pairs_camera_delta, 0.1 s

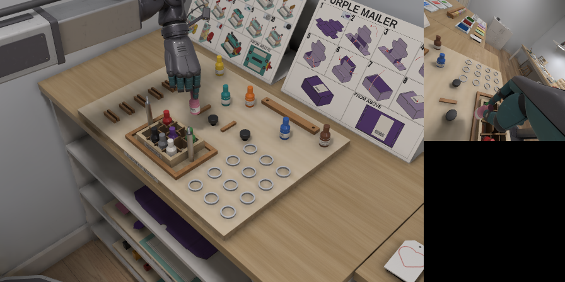R -50 -119 1206, 2 73 68, 28 65 -71, 0, tips 21 35 123, 22 61 122, 5 29 74, -9 31 82, -18 33 72. Base. Camera 868, -3 -74 -67

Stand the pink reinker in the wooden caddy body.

position x=-18 y=+29 z=-35 rotation rx=+0.1 ry=+7.1 rz=+7.0 thumb thumb_x=+0 thumb_y=+7 thumb_z=-2 index index_x=-1 index_y=-5 index_z=-1 middle middle_x=+0 middle_y=+0 middle_z=+1 ring ring_x=+0 ring_y=+0 ring_z=+0 little little_x=+0 little_y=+0 little_z=+0 | base forward=+0 left=+0 turn_left=+0.0
